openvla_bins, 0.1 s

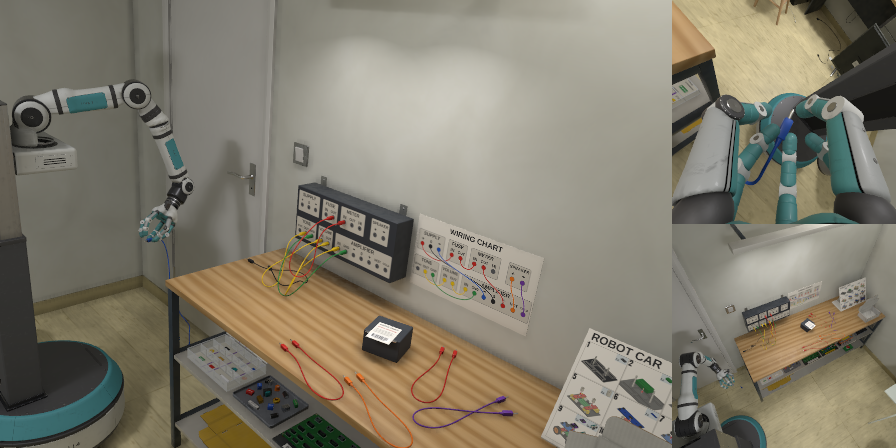R -722 53 2129, -37 83 -42, -77 -2 64, 40, tips 0 -36 147, 35 -12 146, 21 30 147, 1 11 144, -8 -10 146. Base. Camera 1688, 9 -94 -34

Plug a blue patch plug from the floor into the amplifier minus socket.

128 111 131 129 151 128 40 128 128 128 128 128 128 128 128 128 128 128 128 128 128 128 128 128 128
